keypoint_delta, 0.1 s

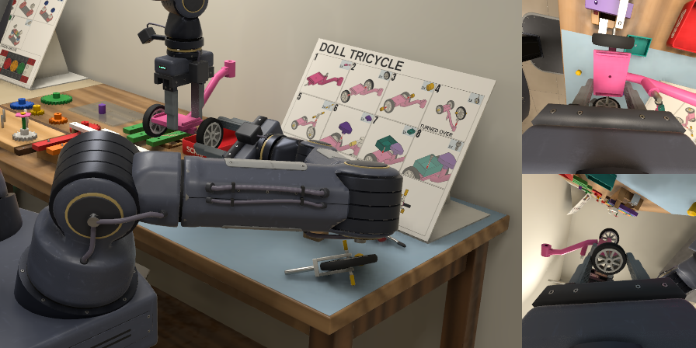R -72 481 1441, -79 0 61, -54 47 -70, 63. L -127 464 1484, 0 100 0, 61 0 79, 55. Base. Camera 618, 1 36 93, 100 -3 0

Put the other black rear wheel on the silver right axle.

R498500501494505493506494509 L500500500493499491507499509
